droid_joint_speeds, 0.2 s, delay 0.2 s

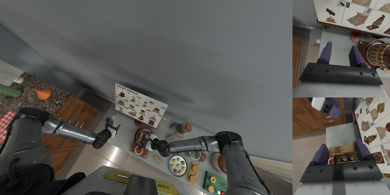R joints 42 30 -118 117 -34 -33 -107, 200 42 291, 20 84 -50, 97 -23 0, 75. L joints 41 57 -123 122 -32 -64 -69, 242 259 241, 63 -13 -77, -21 -98 0, 50. Torso joints 679. Base. Head 11 69. Camera 215 11 1023, 36 7 -93, 19 -98 0

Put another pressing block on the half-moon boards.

[-0.32, -0.04, 0.22, -0.47, -0.41, 0.33, 0.23, 0.31, 0.00, 0.00, 0.00, 0.00, 0.00, 0.00, 0.00, 0.47, 0.000, 0.000, 0.000, 0.00, 0.00, 0.00]
